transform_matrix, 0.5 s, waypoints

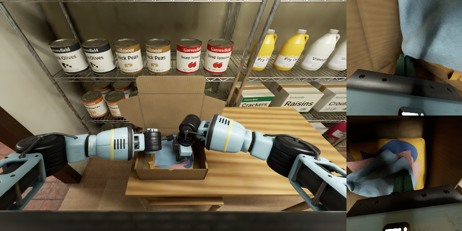R 421 -24 852, -12 19 -97, -99 -11 10, 3. L 520 120 851, 57 19 -80, -82 5 -58, 3. Base. Head 0 44. Camera 104 0 1440, 72 0 -69, 0 -100 0
right matrix: 0.084 -0.989 -0.119 0.421 -0.975 -0.106 0.193 -0.024 -0.204 0.099 -0.974 0.852; gripper: 0.003
left matrix: 0.073 -0.816 0.573 0.520 -0.981 0.046 0.190 0.120 -0.182 -0.576 -0.797 0.851; gripper: 0.003
base: 0.000 0.000 0.000
head: 0.001 0.768

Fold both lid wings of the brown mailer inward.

right matrix: 0.084 -0.989 -0.118 0.421 -0.975 -0.106 0.193 -0.025 -0.204 0.099 -0.974 0.866; gripper: 0.008
left matrix: 0.073 -0.816 0.574 0.519 -0.981 0.047 0.190 0.122 -0.182 -0.576 -0.797 0.857; gripper: 0.018
head: 0.001 0.767
